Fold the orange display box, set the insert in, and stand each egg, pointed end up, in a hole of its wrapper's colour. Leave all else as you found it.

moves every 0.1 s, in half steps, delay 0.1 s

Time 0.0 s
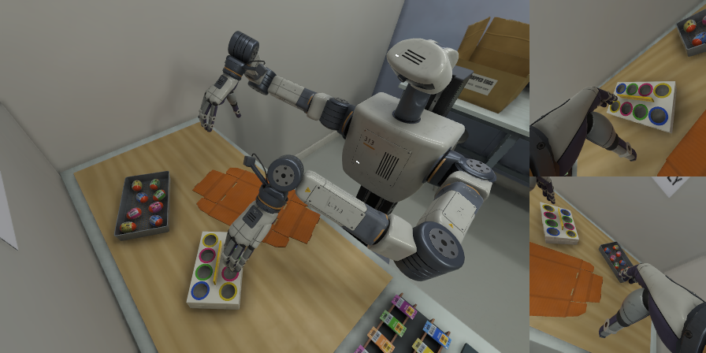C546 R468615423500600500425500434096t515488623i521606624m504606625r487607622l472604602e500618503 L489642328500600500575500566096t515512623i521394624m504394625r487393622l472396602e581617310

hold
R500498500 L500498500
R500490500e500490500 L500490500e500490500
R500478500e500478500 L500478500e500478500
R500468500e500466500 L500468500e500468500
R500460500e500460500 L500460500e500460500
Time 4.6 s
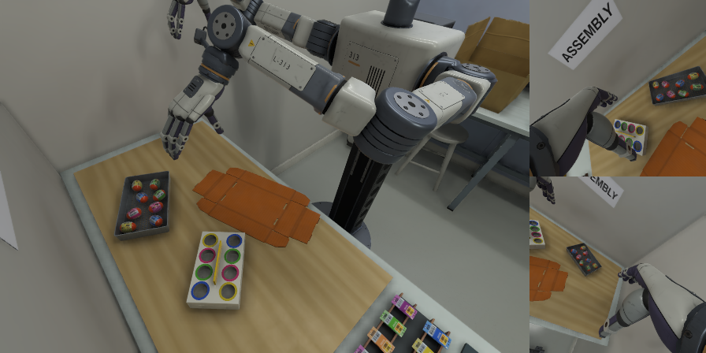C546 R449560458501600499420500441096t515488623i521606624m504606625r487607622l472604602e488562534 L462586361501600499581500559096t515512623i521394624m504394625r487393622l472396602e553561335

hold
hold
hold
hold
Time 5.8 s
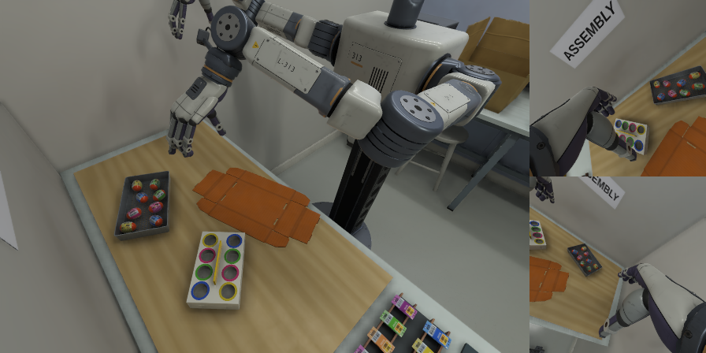C546 R451559456500600500420500441096t515488623i521606624m504606625r487607622l472604602e489562534 L464586359500600500580500559081t515512623i517395624m505438610r488435615l474422610e554561334

Lm501510475r502514465l503525456
Lm501501492r501502487l500503472
Lr500500498l500500493
Lm500500499r500499496l500500496
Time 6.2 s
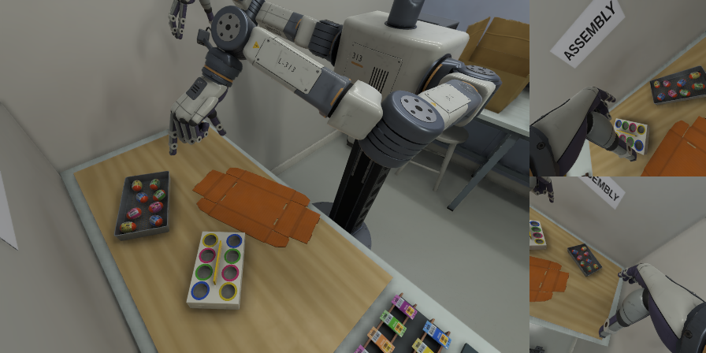C546 R451559456500600500420500441096t515488623i521606624m504606625r487607622l472604602e489562534 L464586359500600500580500559072t515512623i515395624m506456575r490461570l478461562e554561334

hold
Ri499500500m500490500r500497501 Lr500500498
Ri497500500m500466493r500476499l501488505 Lr500500499
Ri495500500m501445471r501442481l504457504
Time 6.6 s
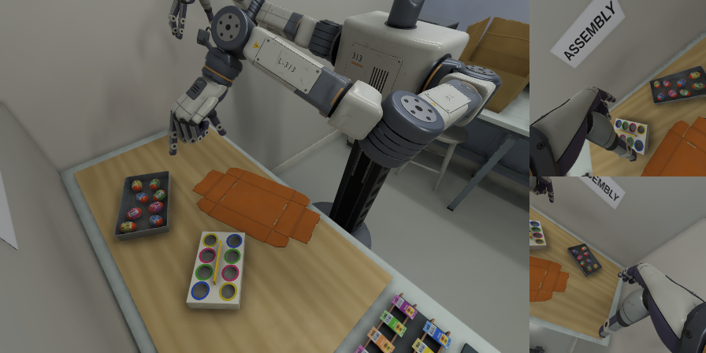C546 R451559456500600500420500441096t515488623i521606624m504600625r487605622l472604602e489562534 L464586359500600500580500559072t515512623i515395624m506456575r490460567l478461560e554561334

Ri495500500m502451457r502440455l507437481
Rm502473461r503461449l506450456
Rm501492479r502489464l503477458
Rm500498493l500498475
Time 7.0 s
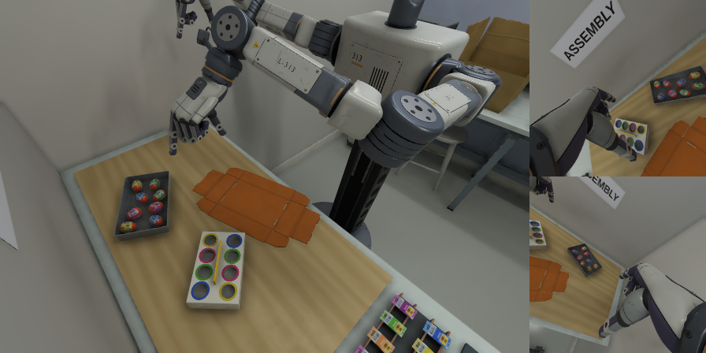C546 R451559456500600500420500441072t515488623i515605624m506545582r490540575l479538576e489562534 L464586359500600500580500559072t515512623i515395624m506456575r490460566l478461560e554561334

Rm500499495l500500494
Rr500500498l501500498
Rl501500498
Rl500501497
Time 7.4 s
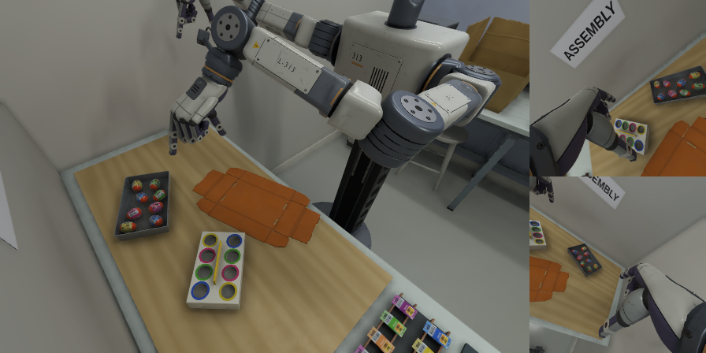C546 R451559456500600500420500441072t515488623i515605624m506543575r490540567l479538562e489562534 L464586359500600500580500559072t515512623i515395624m506456575r490460566l478461560e554561334

Rl500501498
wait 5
R500506498500498500500t500501501i500498501 L504504500500502500500t500499501i500502501
R497528484498484500500t500512501i500483499 L522520501500508502500t500488501i500517499
R494554468496470500500 L542540498500514502500
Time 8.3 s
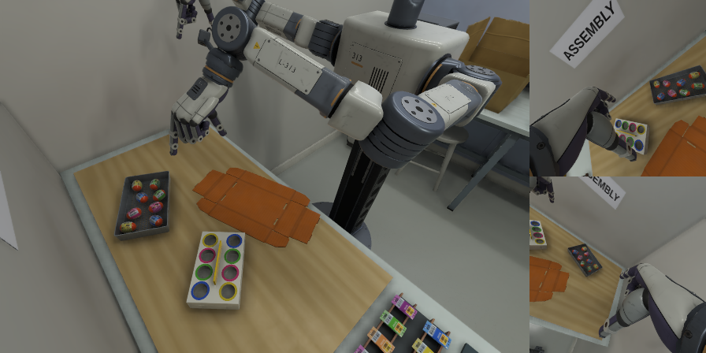C546 R451560456500600500421500439071t515488623i515604624m506543575r490540566l479539560e489562534 L465586359500600500581500558071t515512623i515396624m506456575r490460566l478461560e554561334

R494568460496464500500t500514501i500487495 L554550497500518504500t500486501i500513496
R494572460496464500500i501487483 L558550497500520504500i501513483
R496570460496462500500t500504498i501489485 L556550497500520502500t500496498i501511485
R496570462496462500500t500506493i501490489 L556550497498518502500t500494493i501510488
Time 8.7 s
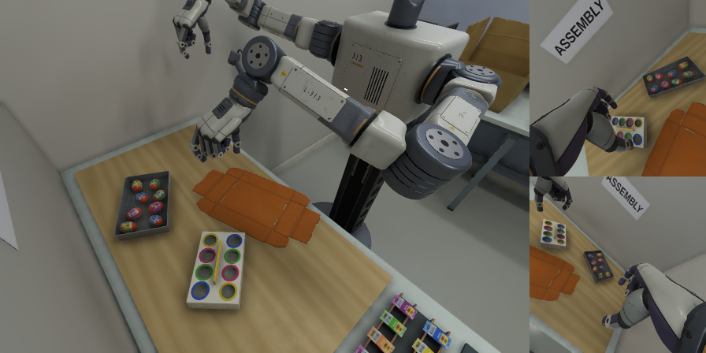C546 R450574448500600498439498421043t515504625i516580614m506543575r490540566l479539560e490565536 L476596359497600500588503547043t515496625i516420614m506456575r490460566l478461560e563569324

R494570464496464500500t501510485i501491497 L554550499498518502500t501490485i501509497
R494572462494464500500t501510484i501495500 L556550499500520502500t501490484i501505500e558528463
R494568462494462500500t501510488i501495500 L556550499500520502500t501490488i501505500
R496568462496462500500t500510494i500497500 L556550497500518504500t500490494i500503500
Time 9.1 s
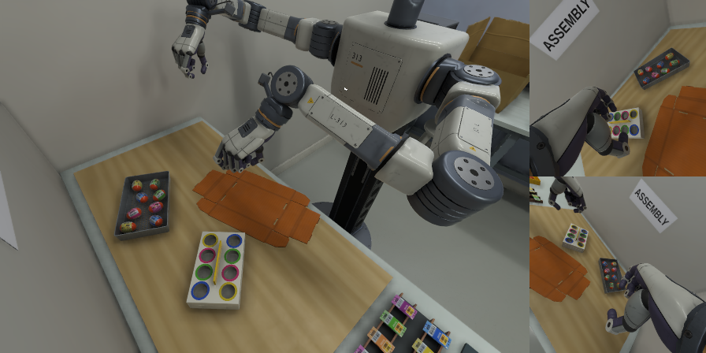C546 R449589440501600495462495408027t516515610i517571608m506543575r490540566l479539560e490568535 L487607358495600499594505535027t517485610i517429608m506456575r490460566l478461560e574576315

R496570464496462500500t501510498i500497500 L556550497500518504500t501490498i500503500
R496572464496462500500t500504499i501493498m500500498r500500499l500500499 L556550497500520502500t500496499i501507498m500500499r500500499l501499499
R494568464496464500500t500499500i500499500m500500499r500501500l500500499 L554548499500520502500t500501500i500501500l501500500
R494568464496464500500t500501500l501500500e474510467 L556550499500518502500t500499500
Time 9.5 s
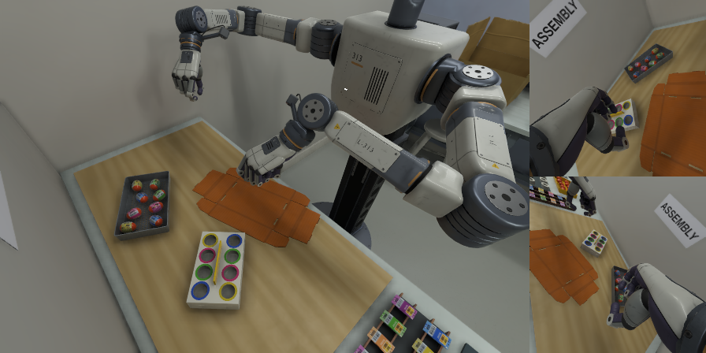C546 R448603432503600493489493401015t517524606i518565607m506543574r490540566l479539559e486571531 L499617358492600500597508522015t517476606i518435607m506457574r490460566l479461559e588583309

R494570464496462500500t500504499i500497499r499500500l501500500 L556550499500518502500t500496499i500503499
R494568466494462502500t501513496i502488495m500500498r500500497l500500498 L556550497500518504500t501487496i502512495m500500497r500500497l500500498
R496572466496462500500t500501500i500501500m500500501r500499500l499500500 L556550497500518504500t500499500i500499500m500500501r500500501l500499500
R496568466496464500500r500500501l500500501 L556550499500520502500r500500501
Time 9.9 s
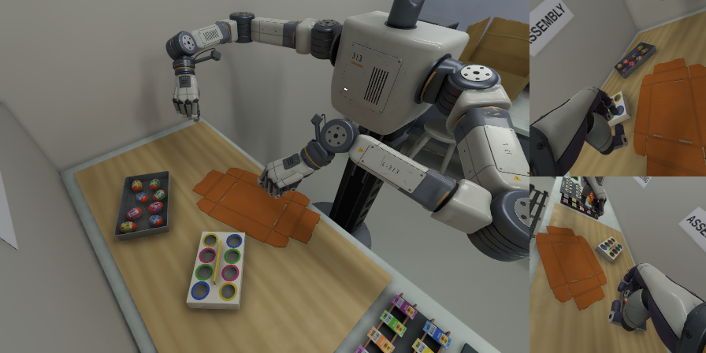C546 R447618425505599491516490402006t517531604i519559605m506543572r490540565l479539558e480574523 L510628358490599501599510509006t517469604i519441605m506457572r490460564l479461559e602588306

R496570466496462500500 L558550499500520502500m500500502l500500501
R494570468496462502500 L558550497500518504500e576502496
R494570466496462502500 L558550497500518504500e572500500
R494568466496464500500 L556550499498520504500
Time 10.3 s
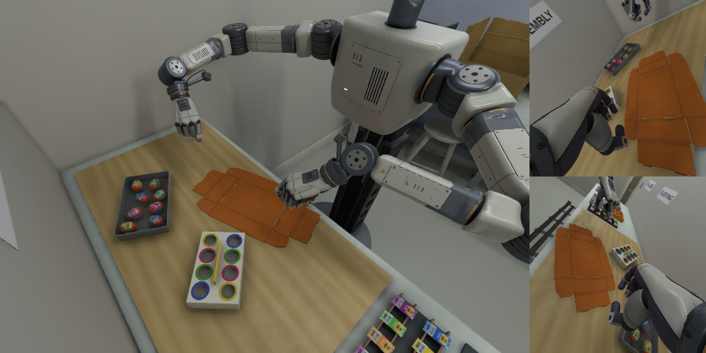C546 R446632418508599490542487410014t517526606i517567607m506543574r490540566l479539560e475581511 L522638357487599502599513495014t517474606i517433607m506457574r490460566l479461559e618591305

R494570468496462500500 L556550499498520502500
R494570468496464500500e485532421 L556552499500518502500
R494576472496468500500 L550558497500516502500
R495578478498474502500 L540566498500512502500
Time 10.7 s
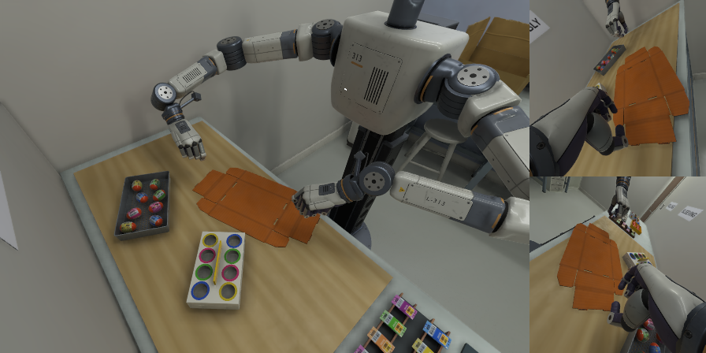C546 R445647411511599489564484425014t517526606i517567607m506543574r490540566l479539560e471589496 L534649357486599503597515481014t517474606i517433607m506457574r490460566l479461559e632591306

R497582488498484502500 L522574499500508502500
R498580496 L510576501
R500560500 L502558500
R500534500 L500534500
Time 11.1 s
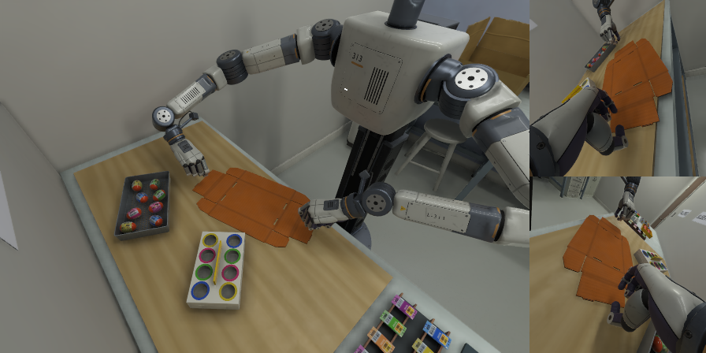C546 R444664409512599489571484431014t517526606i517567607m506543574r490540566l479539560e472597484 L538664357485599504596516476014t517474606i517433607m506457574r490460566l479461559e637595308

R500512500 L500514500
R500504500
hold
hold
R502512500 L500512502
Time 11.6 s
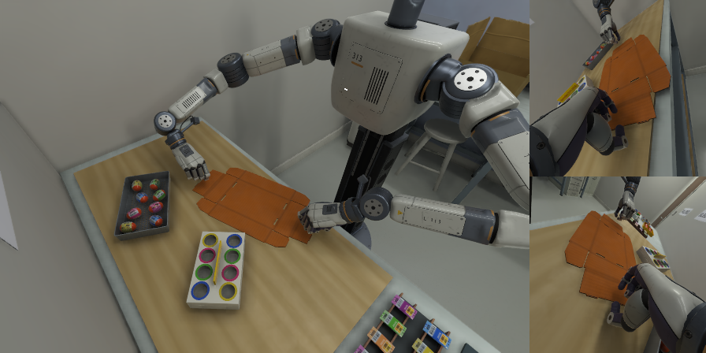C546 R444667409511599489571484431014t517526606i517567607m506543574r490540566l479539560e473599483 L538667357485599504596516476014t517474606i517433607m506457574r490460566l479461559e637597309

R504524502e500506492 L502524502
R506532502 L502532502
R504528500 L500528500
R504520500 L500518502
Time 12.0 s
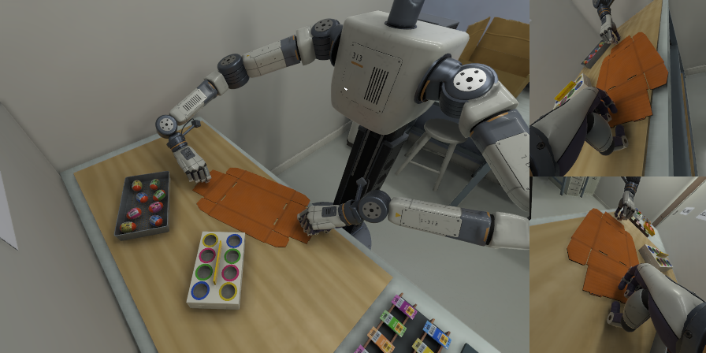C546 R445671409511599489571484431014t517526606i517567607m506543574r490540566l479539560e473600482 L538671357485599504596516476014t517474606i517433607m506457574r490460566l479461559e636600309

hold
Lt501501501
Lt502501502
R502508498t501499502 L498508500
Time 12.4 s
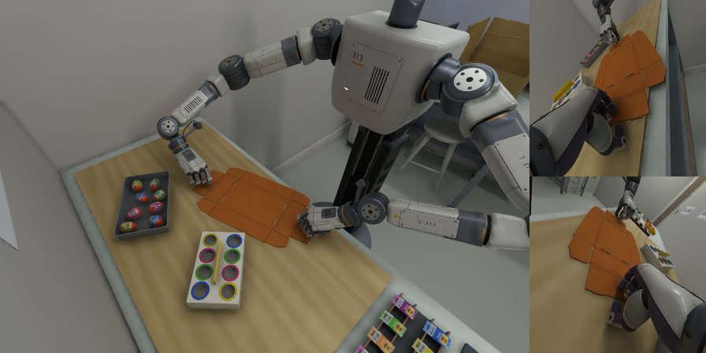C546 R445672409511599489571484431014t516527605i517567607m506543574r490540566l479539560e473601482 L539672358485599503596516476013t516473605i517433607m506457574r490460566l479461559e636601310

R508506496 L492506502
R516504493 L484504507t502502502
R518504491t502499502 L480504509
R516502493 L482502509t502502502
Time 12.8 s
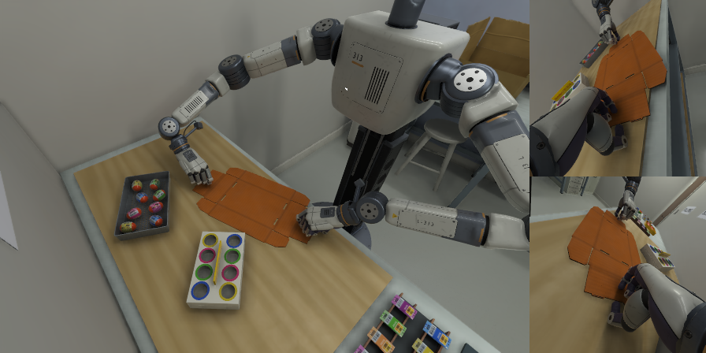C546 R447672408510599489571485431014t517527606i517567607m506543574r490540566l479539560e473601482 L537672358485599503596515476013t517473606i517433607m506457574r490460566l479461559e635601310

R514500495 L486500505500502500500
R512500501500502498500t502501500 L486498503502504502500
R515500511500506498500 L484498497502508502500t503498500
R517500521500512498500t503504498 L479500491500512502500t502497499
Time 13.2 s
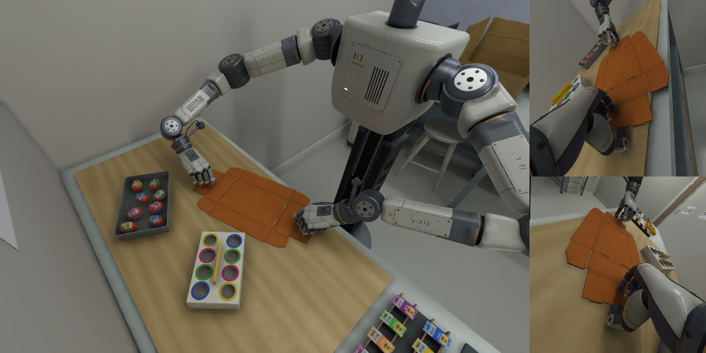C546 R448671408510599489570485431017t516523609i517567607m506543574r490540566l479539560e473601485 L536671359486599504596515475017t517477608i517433607m506457574r490460566l479461559e633601309

R520500527500516498500t503505497 L475500489500516502500t501496498
R522500531500518498500t503506496 L475500487502518500500t500494498
R524500531500518498500t502508496 L473500486502518500500t500493497e457464484
R526500529498518498500t502508495e511486559 L473500486500518502500e453460485
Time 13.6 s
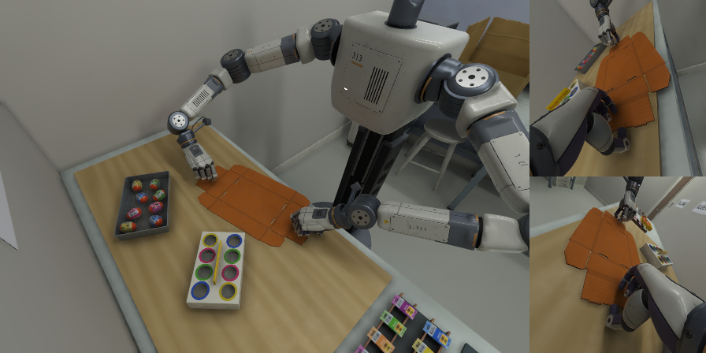C546 R451671414509599488563485424019t517522609i517567607m506543574r490540566l479539560e475600496 L532671356486599506593515465018t518478608i517433607m506457574r490460566l479461559e628597307

R526500529498520498500t502509495 L473500490500520502500t500492497e447456487
R528498526500520498500t502509495 L471498490502518502500t500491496e443452489
R527498524500518498500t502509496 L469498490502518502500e440456493
R529498522500516498500t502510496 L469496490500516502500t502490496e442460497
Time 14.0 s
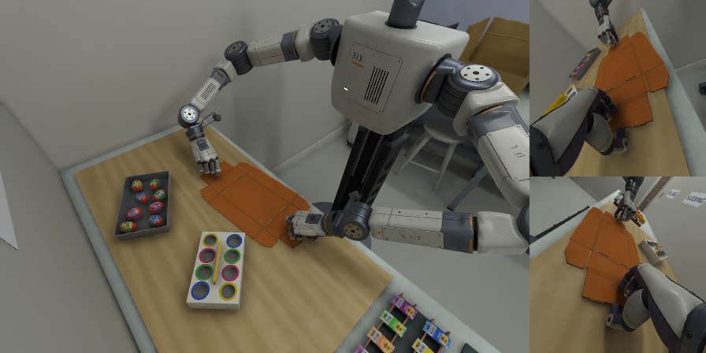C546 R454671421507599487552485416017t517523607i517567607m506543574r490540566l479539560e477597508 L528671353487599507587515453018t516478608i517433607m506457574r490460566l479461559e618587304

R527496514500514498500 L474492494500512502500t502489496e460478500
R522490505498510498500t502510496 L478488499500508502500
R520484495 L484482507t503489495
R517480487 L487478511t504489496
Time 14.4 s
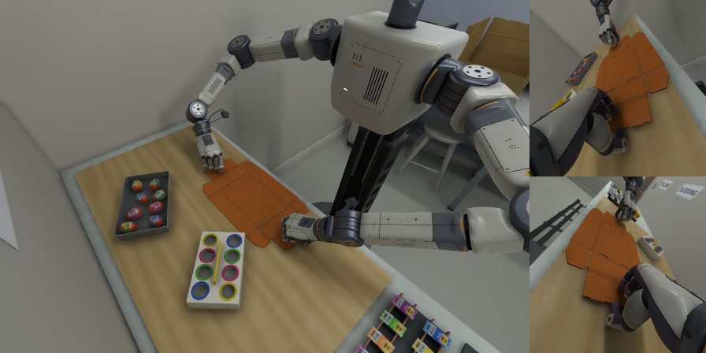C546 R457670426506599486544485411016t517524607i517567607m506543574r490540566l479539560e480594516 L524670351487599508582515445017t515477608i517433607m506457574r490460566l479461559e611582304

R517478483 L485474515
R519480481t503510497 L483476517
R519484479 L481478519t505489496
R519488479 L481482519
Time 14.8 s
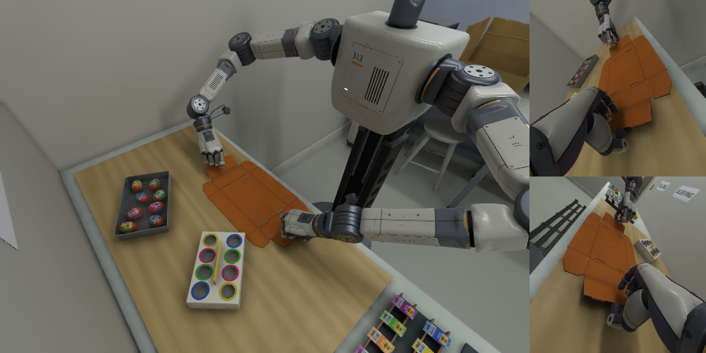C546 R458665425506599486543485411015t516525605i517567607m506543574r490540566l479539560e480592517 L523666352487599508582515445018t515477607i517433607m506457574r490460566l479461559e611580303

R517494481 L483488519
L489500513502500500500t505490499
R494520506t503505501 L506518494
R479534525t502502502 L523534475t504495502
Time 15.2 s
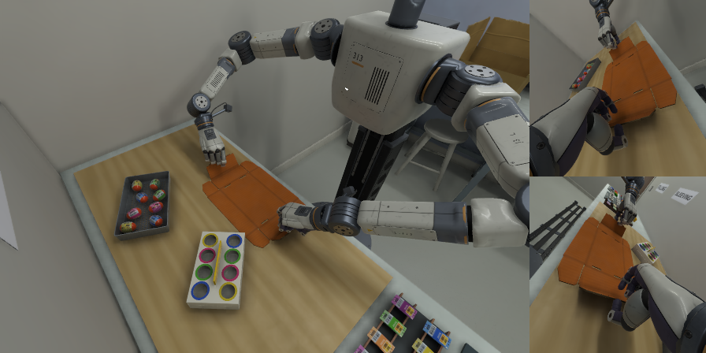C546 R461662423507599486543484411010t518531602i517567607m506543574r490540566l479539560e480591517 L521662354487599508582516445012t517471603i517433607m506457574r490460566l479461559e609578303

R476532535t501500503 L534534468t503499503
R486516537t501499504 L537518478t503500503
R506492542t500497503 L540490502t500503502e532484498
R535474544t499495502 L548474529t497505501e530476498
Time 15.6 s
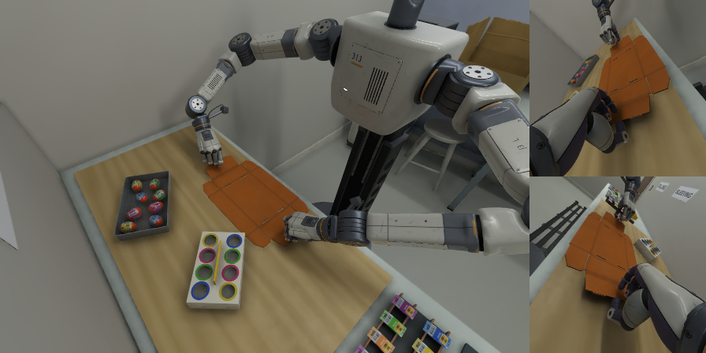C546 R456667429507599486543484411008t519532605i517567607m506543574r490540566l479539560e481593519 L526667349487599509582516445008t521468605i517433607m506457574r490460566l479461559e617581303

R562476532t498495500 L539476558t497505501e530502500
R579488517 L528488576t497504500e522542507
R588506497 L511506586e503564510
R589522485 L497522586t499501500e481576515
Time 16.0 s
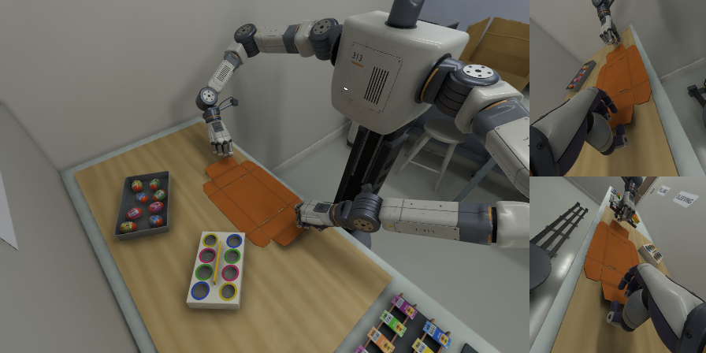C546 R468663436507599486543484411014t518527606i517567607m506543574r490540566l479539560e486587528 L535663359487599509582516445013t518473606i517433607m506457574r490460566l479461559e623582303

R563522484 L492522563
L494510526
L498502504
hold
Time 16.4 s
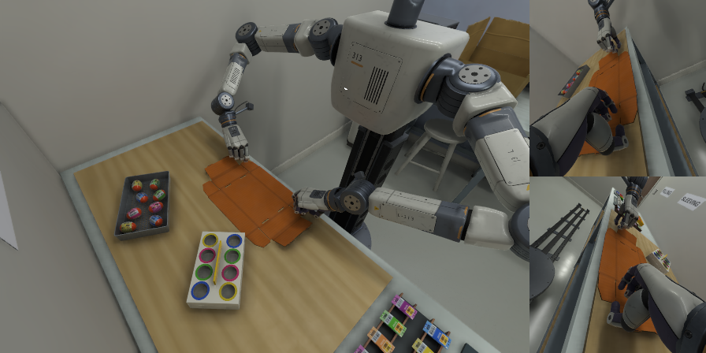C546 R480666433507599486543484411014t517526606i517567607m506543574r490540566l479539560e487587530 L534666372487599509582516445014t517474606i517433607m506457574r490460566l479461559e620593305

hold
R502510500 L500510502
R502522500 L498522504
R502530498 L498528506
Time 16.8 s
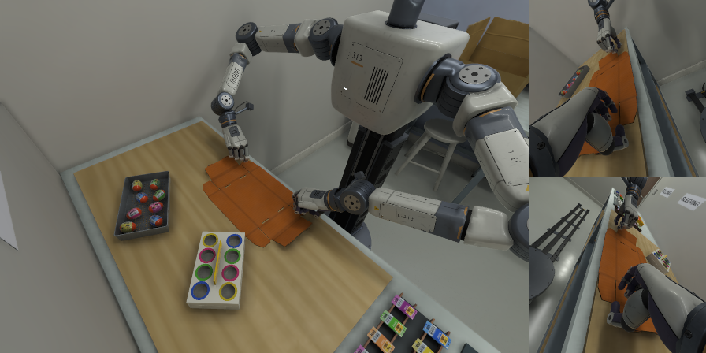C546 R481667433507599486543484411014t517526606i517567607m506543574r490540566l479539560e487587530 L534667372487599509582516445014t517474606i517433607m506457574r490460566l479461559e620594306

R502530498 L498528504
R506520494 L494520506
R509506489 L491508511
R513502487 L489504513
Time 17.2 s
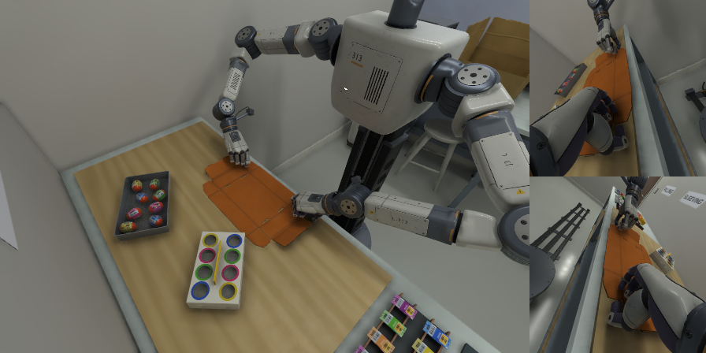C546 R481672433507599486543484411014t517526606i517567607m506543574r490540566l479539560e487590528 L533672373487599509582516445014t517474606i517433607m506457574r490460566l479461559e618597307

R511502487t500500501 L487502513
R509498487 L491498511
R507494490 L490494509t501498500
R507486490 L490486507
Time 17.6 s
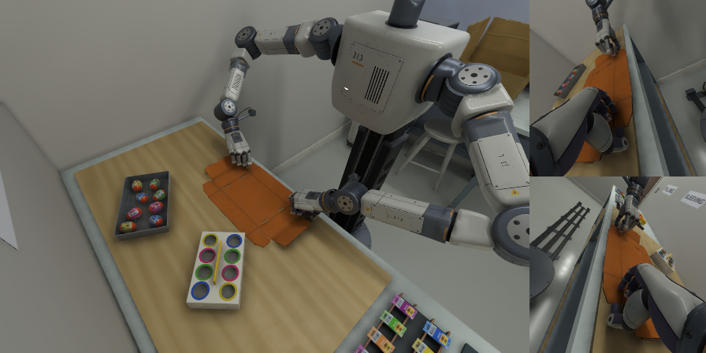C546 R483671431506599486543485411017t516524608i517567607m506543574r490540566l479539560e486590527 L532671375487599508582515445016t516476607i517433607m506457574r490460566l479461559e616599307

R507476488t502504498 L488476509t502496498
R509468483t502505496e494486496 L489466511t502495497
R513466481t503507495 L485464515t502493496
R517466477 L481464519
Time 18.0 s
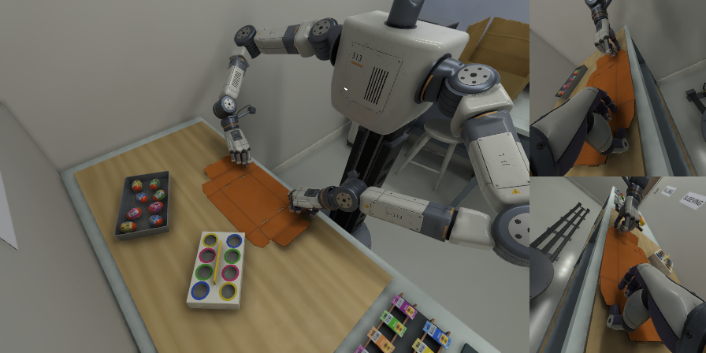C546 R483667430506599486543485411019t516521609i517567607m506543574r490540566l479539560e486589528 L531668375487599508582515445019t516478609i517433607m506457574r490460566l479461559e616597307

R522470473t502509495 L475468523t503491496
R526478470 L472474528
R526484468t502507499 L470480530t502492498
R524488469t501505501 L470486530t502493500
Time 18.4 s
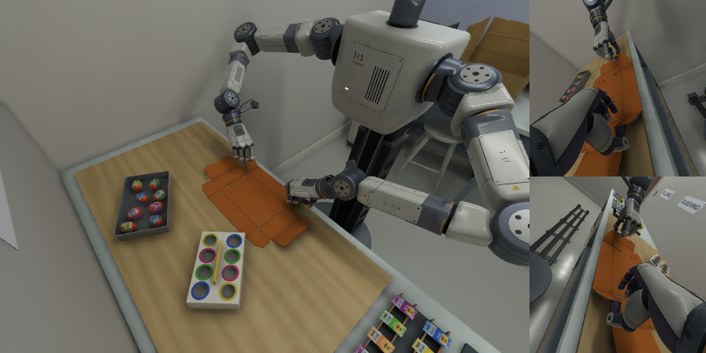C546 R486660426507599486544484411013t517527602i517567607m506543574r490540566l479539560e485587527 L528660379487599509582516445015t517474604i517433607m506457574r490460566l479461559e612595307

R524490469t501502503 L472492530t501496501
R524496471498500498500t500499503 L474496528502500502500t500500502
R524498471494500496500t499497503 L474498528504500506500t499502503
R524504471490500495500t499495503 L476504527507500510500t499504503
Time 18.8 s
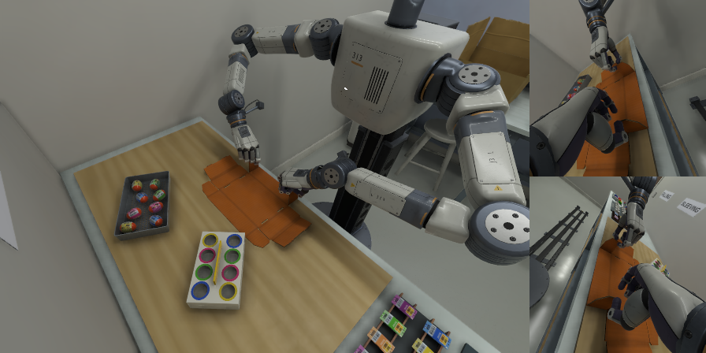C546 R491657420507599485543484411008t519533603i517567607m506543574r490540566l479539560e483588524 L522657385487599509582516445007t519467603i517433607m506457574r490460566l479461559e604598308

R523508475488500495500t499495503 L478508527507498512500t499505503
R521516479488500495500t499495503 L479516523507498512500t499505503
R517522481488500493500t499496502 L483522519509500512500t499505502
R511526485488500493500 L489526513507500512500t499503501
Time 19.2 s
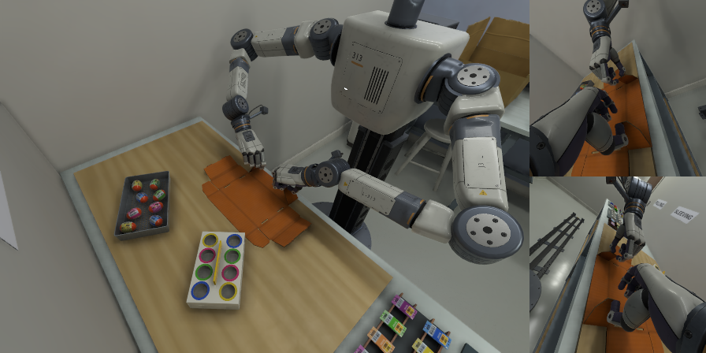C546 R496659414511597478543475413013t518527607i517567607m506543574r490540566l479539560e483591522 L517659391480597514581525446012t518472606i517433607m506457574r490460566l479461559e602605312

R508528492490500495500t499499500 L492530508507500512500
R504532498492500496500 L498532504507500510500
R500536502492500496500e506520500 L502534500504500508500
R496532504494500498500 L504530496
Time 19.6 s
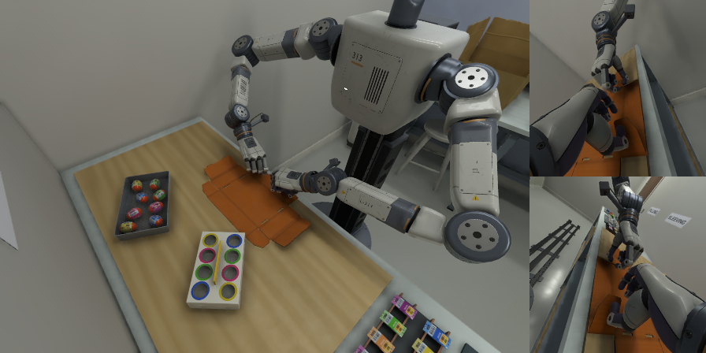C546 R498664412515594471542467415015t517525607i517567607m506543574r490540566l479539560e484597521 L515665393472594519578533448015t517475607i517433607m506457574r490460566l479461559e605612314

R496524504 L504524494502500502500
R492492506504500502500 L506492492498500496500
R489460513510500505500 L511460487493500490500e485452477
R483440517514500507500 L513440481491500486500t500501500e484434469
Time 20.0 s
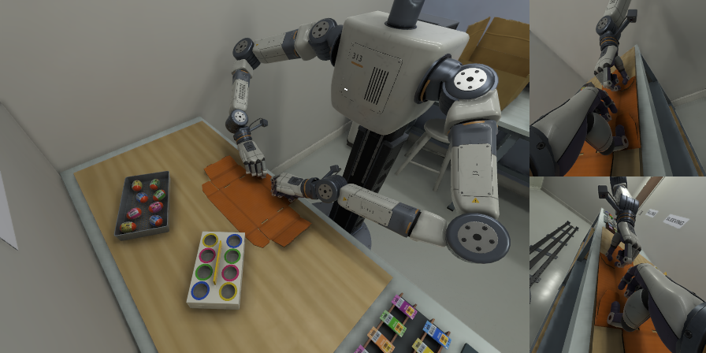C546 R497668413515594469541466416014t517526607i517567607m506543574r490540566l479539560e484598521 L516668392472594519578534448014t517474607i517433607m506457574r490460566l479461559e607613315

R477440523514500507500t501501499 L521440475491500486500t500499499e492430470
R463448522514500507500 L520450461491500486500e500428472
R447462519512500505500 L511462443491500488500
R424480504510500503500 L494480424493500490500
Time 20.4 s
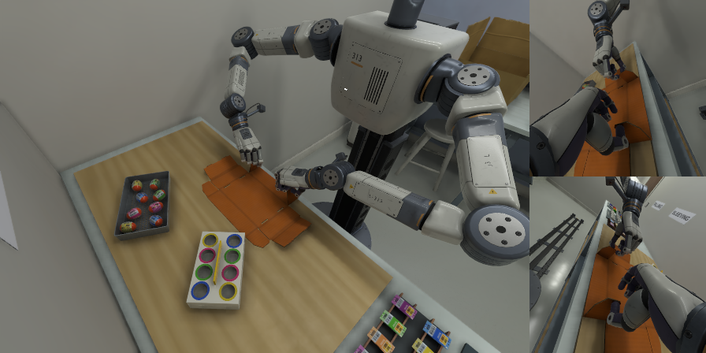C546 R492656418510597479543477413014t517526606i517567607m506543574r490540566l479539560e483589524 L520656386480597513581524446014t517474606i517433607m506457574r490460566l479461559e605599308

R407496491508500504500 L477496409495500490500
R400512476506500504500 L462512404
R402526468504500502500 L455524406498500496500
R406534461e474528431 L451534413
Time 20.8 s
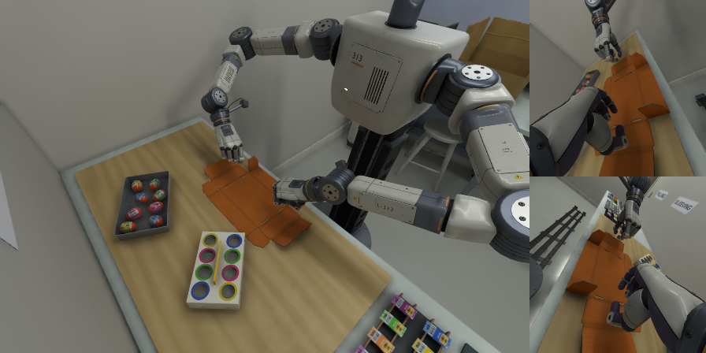C546 R474655417507599485543483411014t518526606i517567607m506543574r490540566l479539560e480589519 L516655368486599509582517445014t517474606i517433607m506457574r490460566l479461559e606585305

R407540457e476528423 L447540415
R407542455 L445544415
R411542455 L445542417
R440530469 L463528444
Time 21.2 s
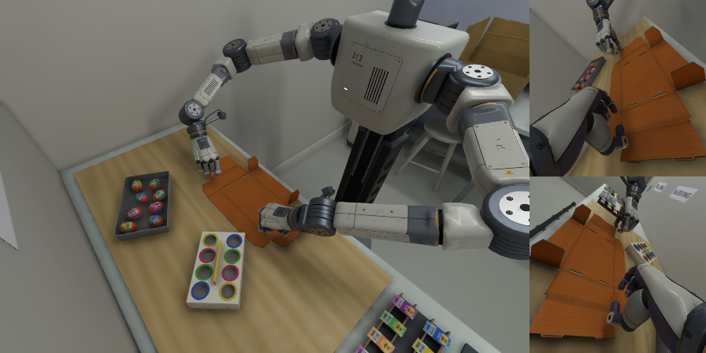C546 R455662408508599486544484412014t518526606i517567607m506543574r490540566l479539560e475596503 L506662350487599509582515445014t517474606i517433607m506457574r490460566l479461559e601586306

R473512488 L485512477
hold
hold
hold
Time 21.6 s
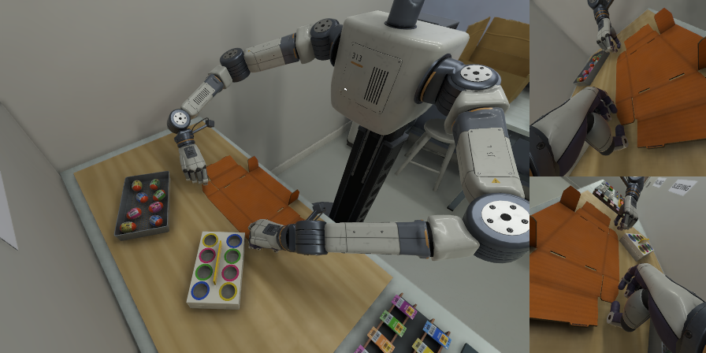C546 R447666404508599486544484411014t518526606i517567607m506543574r490540566l479539560e474599494 L501666343487599509582516445014t517474606i517433607m506457574r490460566l479461559e599591308

hold
L498502498
R498502500 L498502498
L500500500
